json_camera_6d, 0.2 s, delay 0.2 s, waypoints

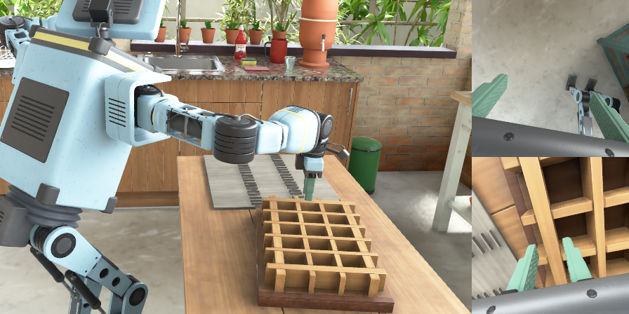R 207 104 1396, -6 93 37, -2 37 -93, 34. L -560 -322 2003, -5 93 37, 77 27 -58, 110. Base. Camera 706, 5 -93 -37
{"right": {"position": [0.207, 0.104, 1.396], "rotation": [0.998, 0.059, 0.003, -0.019, 0.371, -0.928], "gripper": 0.034}, "left": {"position": [-0.560, -0.322, 2.003], "rotation": [0.634, -0.258, 0.729, 0.772, 0.267, -0.577], "gripper": 0.110}, "base": [0.000, 0.000, 0.000]}

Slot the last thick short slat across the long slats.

{"right": {"position": [0.127, 0.028, 1.369], "rotation": [0.998, 0.064, 0.006, -0.018, 0.371, -0.929], "gripper": 0.066}, "left": {"position": [-0.560, -0.322, 2.003], "rotation": [0.634, -0.259, 0.729, 0.772, 0.267, -0.577], "gripper": 0.110}, "base": [0.000, 0.000, 0.000]}
